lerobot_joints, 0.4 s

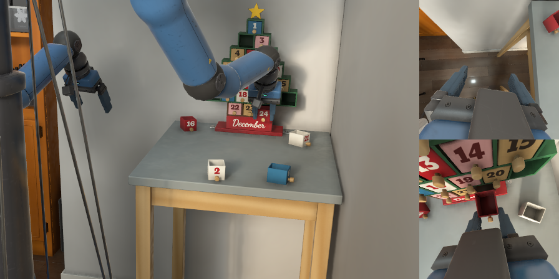R joints 14 35 64 13 -69 -25, 737 -335 845, 52 9 -85, 16 -99 0, 40. L joints -9 4 114 -2 -88 4, 549 149 863, 50 -4 -87, -9 -100 0, 94. Torso joints 635. Base. Camera -852 -652 1259, 91 28 -30, 30 -95 4
{"right_j1.pos": 14.4, "right_j2.pos": 34.9, "right_j3.pos": 63.9, "right_j4.pos": 13.2, "right_j5.pos": -69.4, "right_j6.pos": -24.8, "right_grip.pos": 43, "left_j1.pos": -8.9, "left_j2.pos": 4.4, "left_j3.pos": 113.6, "left_j4.pos": -1.9, "left_j5.pos": -88.2, "left_j6.pos": 3.6, "left_grip.pos": 100, "t1.pos": 635.4, "forward.pos": 0.0, "left.pos": 0.0, "turn_left.pos": 0.0}

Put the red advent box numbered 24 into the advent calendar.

{"right_j1.pos": 13.9, "right_j2.pos": 38.1, "right_j3.pos": 57.8, "right_j4.pos": 13.2, "right_j5.pos": -66.5, "right_j6.pos": -25.0, "right_grip.pos": 37, "left_j1.pos": -8.9, "left_j2.pos": 4.4, "left_j3.pos": 113.6, "left_j4.pos": -1.9, "left_j5.pos": -88.2, "left_j6.pos": 3.7, "left_grip.pos": 100, "t1.pos": 635.5, "forward.pos": 0.0, "left.pos": 0.0, "turn_left.pos": 0.0}
